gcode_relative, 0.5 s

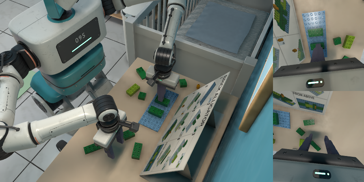R 460 -180 117, 1 0 -100, 21 -98 0, 54. L 430 145 46, 0 0 -100, -98 -22 0, 0. Base. Camera 799 -419 977, -41 45 -79, 77 64 -4

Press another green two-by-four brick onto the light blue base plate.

T2 G91 G1 X4.3 Y5.2 Z-2.7
